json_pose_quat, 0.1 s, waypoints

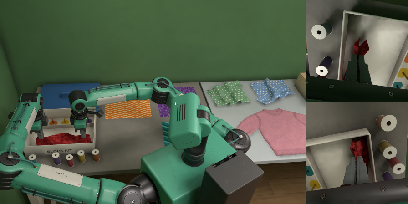R 537 237 98, 0 0 -100, -90 44 0, 2. L 620 407 101, 1 0 -100, 89 -45 1, 2. Base. Camera -412 509 1136, 62 -43 -66, -53 -85 5
{"right": {"position": [0.537, 0.237, 0.098], "rotation": [0.000, -0.529, 0.849, -0.002], "gripper": 0.002}, "left": {"position": [0.620, 0.407, 0.101], "rotation": [0.001, 0.851, 0.526, 0.005], "gripper": 0.002}, "base": [0.000, 0.000, 0.000]}

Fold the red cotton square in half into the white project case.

{"right": {"position": [0.542, 0.234, 0.093], "gripper": 0.000}, "left": {"position": [0.626, 0.404, 0.095], "rotation": [0.002, 0.851, 0.526, 0.006], "gripper": 0.005}, "base": [0.000, 0.000, 0.001]}
